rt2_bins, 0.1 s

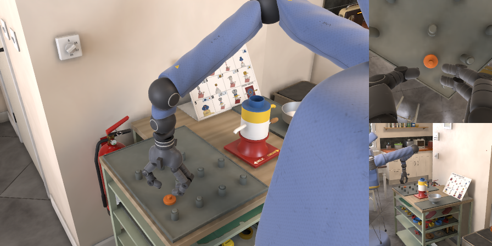R 560 243 71, 0 0 -100, -71 -70 0, 44, tips 0 -34 159, 15 32 159, -15 32 159. Base. Camera -289 521 849, 80 -33 -51, -39 -92 -3

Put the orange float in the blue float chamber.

0 128 128 126 128 128 128 175 128 128 128 128 128 128 128 128 128 128 128 128
